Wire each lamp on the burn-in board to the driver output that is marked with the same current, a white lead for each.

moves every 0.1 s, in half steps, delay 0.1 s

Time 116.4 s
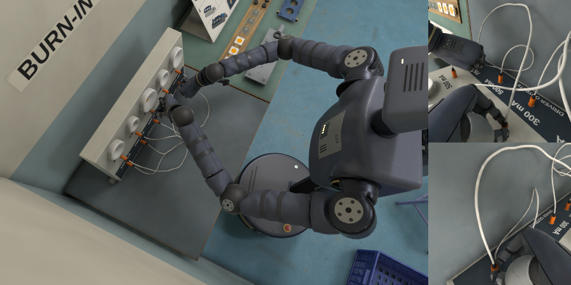C571 R479763410443552563464553423000t513537624i516556626m506545563r490543556l478542551e585716428 L457740364417556509462456419000t514463624i516444626m507455563r490457556l478458551e528714278

R500502500t502495499i499505498m500497506r500499505l501497505 Lt500501500i500499500
Rt502490500i498511499m500499506r500498506l501498507 L498502501t500502500i500497500
R504504499t502489500i498512500 L501504497t501503499i500497499
R507506496m500500502r500500502 L505504496t501507499i499492499m500500502r500501502l500500501
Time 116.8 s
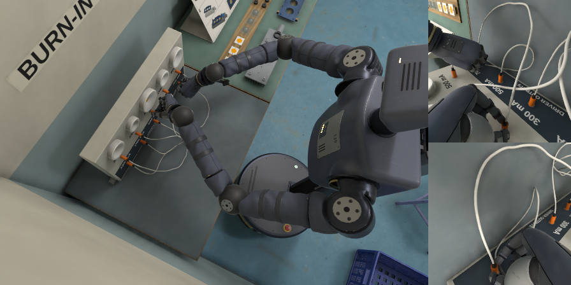C571 R479763410442552563464553423007t515531624i516562625m506543569r490541562l479539557e585716429 L457741364417555509462456419003t514466625i516441626m507455563r490457556l478458551e528714277

R507504496t500497500i499503500m500500502r500500502l500500502 L505502496t501509499i499491499m500501505r500502505l500501504
Rm500500502r500500502 Lt500506500i499493500m500501504r500501504l500501503
Rt500501500i500499500m500500502r500499503 Lm500501507r500503504l501502505
Rm500500502r500500502 Lt501500500r500502504l501500503
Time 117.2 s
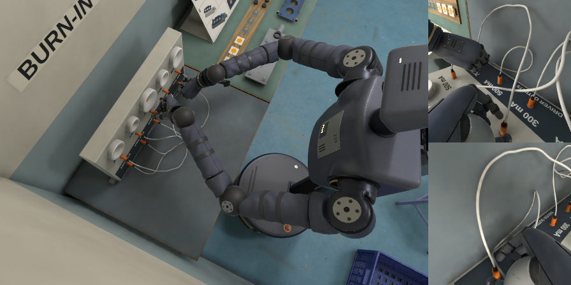C571 R480764410443552563464553423015t515525624i515568625m506543571r490541564l478539559e586717429 L458741364417555509462456419015t514474624i515433625m507456567r490458560l478459555e528715276

Rt500504500i500496500m500501503 Lt501495500i500504500m499500506r500501506l501501505
R499498503t500504500i500495500m500501502 L499500498i500505500r500500504
R499496504t500504500i500495500 Li500505500
Rt500504500i501495500 L499502498t500497500i501505500
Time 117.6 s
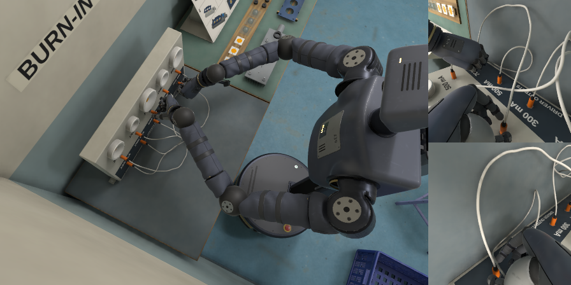C571 R480764410443552563464553423011t515529624i515565625m506544574r490541566l478539560e586717429 L458741364417555509462456419009t515470624i515436626m506457574r490460566l479461560e528715276

Ri501495500 Lt500497500i501506500
Rt500503500i501495500 Li501506500
Rt500504500i500495500 Lt499497500i500506500
Rt500504500i500495500 Lt499497501i500506500
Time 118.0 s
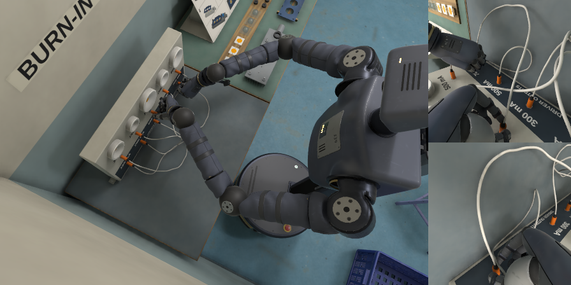C571 R480763410443552563464553423004t515532624i516559626m506544574r490541566l478539560e586717429 L458741363417555509462456419003t515467624i516442626m506457574r490460566l479461560e528715276

Rt500504500i500498500 L500498500t500501500i500502499
Rt500506498i501492497 Lt501490496i502512495m500500499r500500499l500500499
R497500499t502518493i504480492m500500497r500500498l501501498 L496498499t502478491i504522489m501500497r500500497l500500497
R494500502t503529488i506470486r500500497 L494498500t504469486i506528485l501500497
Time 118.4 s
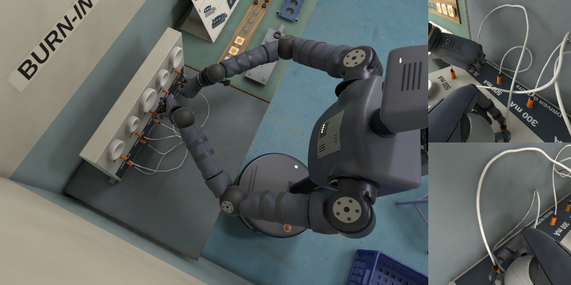C571 R480764410443552563464553423001t515534624i516557626m506544574r490541566l478539560e586717429 L458741363417555509462456419001t515467624i516445625m506457574r490460566l479461559e528715276

R493500504t503531486i505469484m500500497l501501497 L492498501m500500497r500500497
R491500505m500500497r500500497 L491498503m500500497r500500497l501499497
R490500508502500499500m500500497r500500497l500500498 L489500504499500503500t504472488m500500497
R488502508513500494500i505470484m500500497l500500498 L487502504487500506500m500500497r500500497
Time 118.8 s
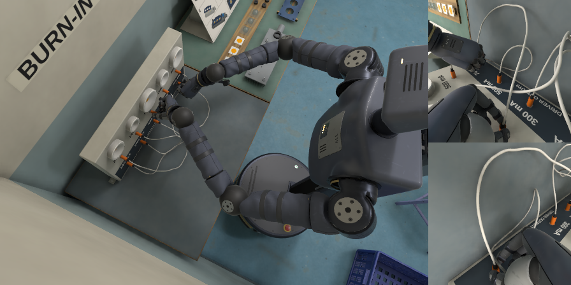C571 R479763410443552563464553423000t515536624i517556626m506544570r490541562l479540556e585717428 L457741363417555509462456419000t515465623i516445625m506456570r491460562l479460556e528714277

R485502507526500489500m500500497r500500497l500500498 L485502507475500513500m500500497r500500497l500500498
R485502505533500487500 L485502507468500517500
R485502507532500487500i505469484m500500497r500501497l500501498 L485504507466500518500t503471487m500500497r500499497l500500498
R486500509508500497500 L484504508466500518500
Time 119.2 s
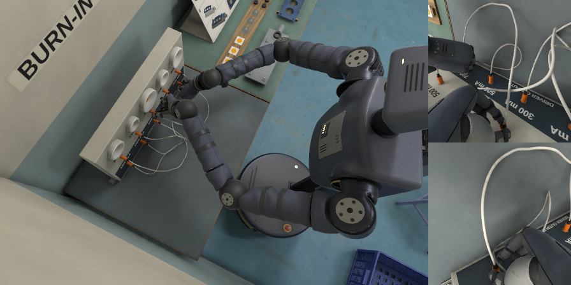C571 R479764410447545572470569435000t515536624i517556626m506544567r490540559l479540554e580716425 L457741364413548499466438429000t516466624i516446625m506456566r491460559l479460553e527711281

R487498511480500509500m500500497r500501498l500501498 L484502508471500514500e494470532
R488498515469502515500 L483500506495500504500i505526487m500499498r499499499l500499499e487476504
R488500515471502514500m500501498r500501498l500501498 L482498504520500491500
R486500509495500504500 L481496500532500487500
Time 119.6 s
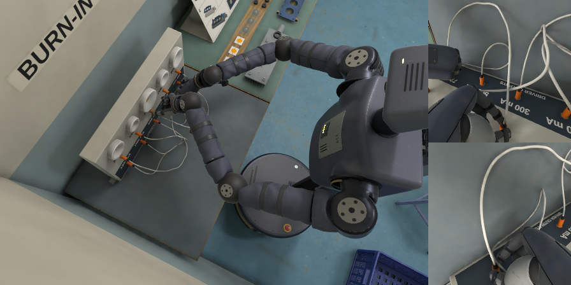C571 R479763411444551566466558426000t515536624i517556626m506544564r490541557l478541552e582716426 L457741364410543494470429437000t517466624i517446625m507456564r490459557l479459552e526707285

R485502507521500493500 L478498499533500487500i505527486r500498499l500499499
R485504505532500487500 L478498499535500484500
R485504507530500488500 L481498500535500484500
R488500508508500497500 L483498499533500487500
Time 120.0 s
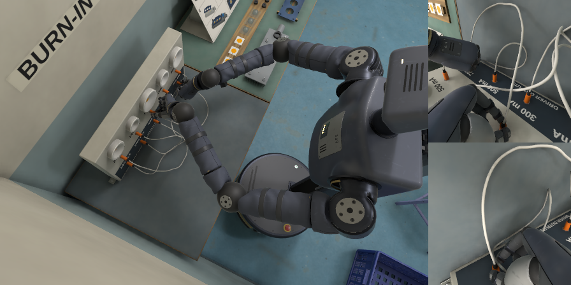C571 R478764411447545572470569434000t515536624i517556626m506545563r490542556l478542551e580716425 L456741364416554506462451422000t517465623i517445625m507455563r490457556l478458551e526710279

R489498512482500508500 L485498499528500488500
R492498513469500515500 L485500501506500500500
R492498513470500517500 L487500504486500509500
R489498512480500511500 L487500504484498510500
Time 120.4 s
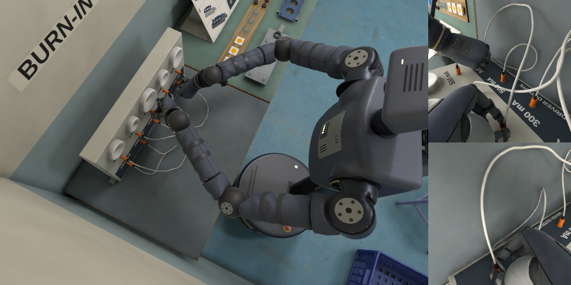C571 R478764411444550566466558426000t514537623i517557626m506545563r490542556l478542551e582716426 L456741364419557513460461417000t516464623i517445625m507455563r490457556l478458551e527713275

hold
hold
R494500506r499501500 L492500501t501479492i504522490
R497500503t503520492i503477489m500500502r500500502l500499501 L498500501t500493498i501508497
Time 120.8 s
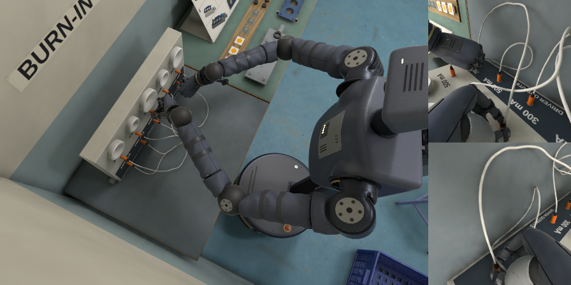C571 R478764411443553563464553423000t514537623i517557626m506545563r490542556l478542551e584716428 L456741364417556509461456419000t517465623i517445625m507455563r490457556l478458551e526711277

R499500503t502503498i500495496m500499504r500499504l501498505 L498500501t500501500i500499500
R498500501t501491501i498509499m500497508r500498508l501497506 L498500501t500502500i500498500
R501500497t501488501i498510499m500499509r500499505l501498507 L502500499t500503500i500497500
R504498494t501488501i498511500 L506500498t500504500i500497500
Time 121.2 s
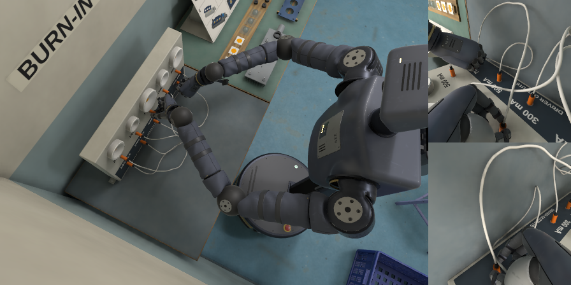C571 R478764411442552563464553423003t515534623i516561625m506543569r490541562l479539556e585717428 L456741364417555509462456419003t516467624i516442625m507455563r490457556l478458551e526712276

R505500496t500494501i499506501r500500502l500500502 Lt499508500i499490499m500500502r500502504l501502502
Rt500499500i500501500m500500502r500499503l500500501 L504500499t499505501i499491500m500501507r500501504l500501503
Rr500500502 Li499494500m500501505r500502507l501502506
Rr500500502 Ll500501503
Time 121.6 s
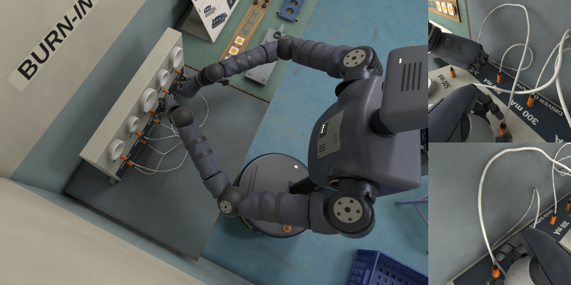C571 R479763410442552563464553423016t515525624i515569625m506543574r490540565l478539559e585717428 L457741364417555509462456419014t516474624i515433625m507456567r490459559l478459553e527712275

R501500497t500496500i500504500 L502498499t500504500i500496500m500501504r500500504l501502503
R508494491t500494500i500506500 L512490498t500507500i500494500r500500502l500501503
R514486485500502500500 L524482496502498499500r500500502
R525480479499504503500 L537480483504494499500m500500502r500500502
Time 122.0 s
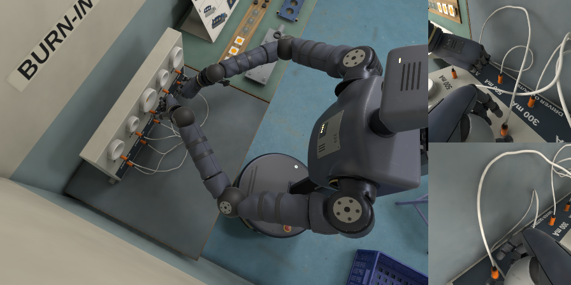C571 R480763409443552563464553423021t515522624i515572625m507543575r490540566l479539559e586717428 L459740364417555509462456418020t515478624i515428625m507457572r490459564l479461558e527713275

R538478475497506503500 L549480469506488498500m500499502r500500502l500500501
R551478470497510503500 L559480457508480499500
R561476467495514504500 L567480448508476499500
R567476467493516504500 L569482441510474499500
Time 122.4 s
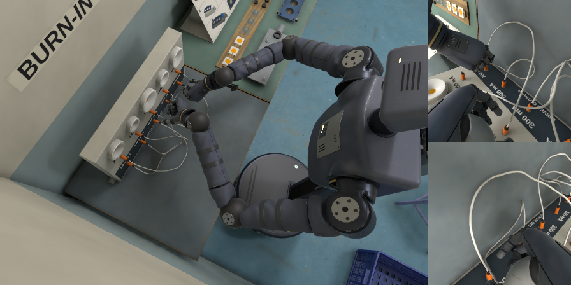C571 R489758403445553565458550424024t515520624i515574625m507543575r490540566l479539559e590718430 L470736356417555503471461413024t515480625i515426625m507457574r490459566l478461559e529718267

R569474466493516504500 L565484436510474499500
R567472462495516504500 L556494428509472497500
R566472459495518504500e518512498 L547504421511470496500
R563470455493518504500 L533514417512470498500
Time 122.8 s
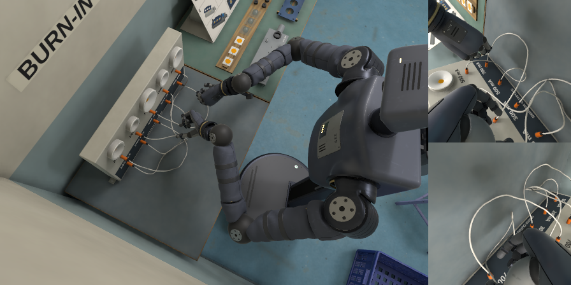C571 R504752396451554569448545428024t515520624i515574625m506543575r490540566l479539559e597721431 L484733341418557491489469406024t515481625i515426625m507456574r490459566l478461559e536726255

R559468455492516503500 L522522415510472499500
R548468454494516502500 L513528420508476499500
R538470457497514503500 L507528428508478497500
R530474464497510503500 L503524440506482498500
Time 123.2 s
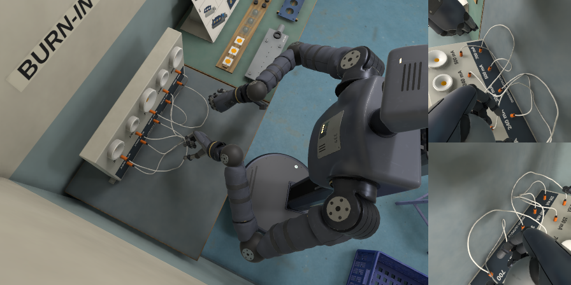C571 R517745386458556571438539432024t515520624i515574625m507543575r490540566l479539559e599725428 L488738322422559479508477403024t515481625i515426625m507456574r490459566l478461559e546731241

R523480473496508501500 L502518455504486499500
R512490485 L502510476502492499500
R504496494500502500500 L499504492
hold
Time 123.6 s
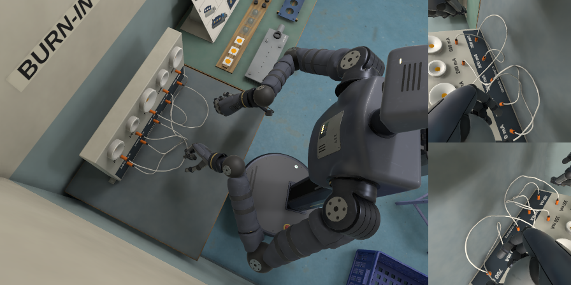C571 R521742381461557572434537435024t515520624i515574625m507543575r490540566l479539559e596728424 L489742314425561475516479403024t515481625i515426625m507456574r490459566l478461559e552733234

hold
hold
hold
hold
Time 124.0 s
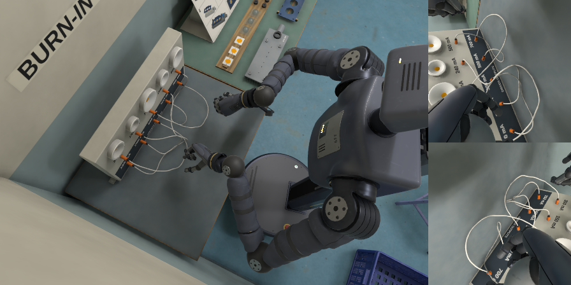C571 R521742381461557572434537435024t515520624i515574625m507543575r490540566l479539559e596728424 L489742314425561475516479403024t515481625i515426625m507456574r490459566l478461559e552733234

hold
hold
hold
hold
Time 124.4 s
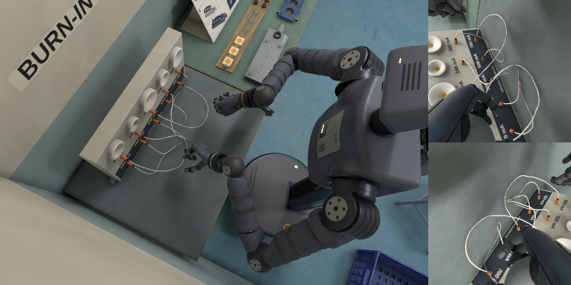C571 R521742381461557572434537435024t515520624i515574625m506543575r490540566l479539559e596728424 L489742314425561475516479403024t515481625i515426625m507456574r490459566l478461559e552733234

done
